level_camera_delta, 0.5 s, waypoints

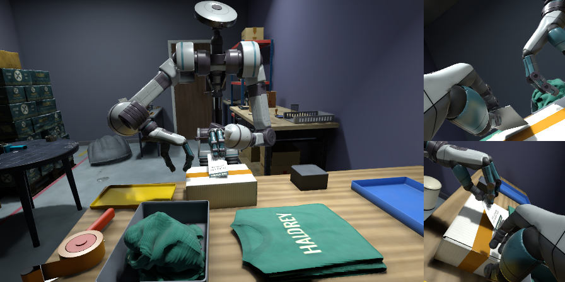R -136 321 840, 13 99 0, 99 -13 -4, 30, tips 21 33 153, 30 83 154, 6 83 155. L 14 299 908, 8 59 -80, -6 81 59, 0, tips 21 -50 153, 30 -65 154, 6 -64 154. Base. Camera 473, -1 26 97, 100 3 0

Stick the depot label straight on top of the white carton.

R500500500500500500501t500501499i500501500m500501500 L498541515500500500500t500493498i499506498m501504498 B500500500
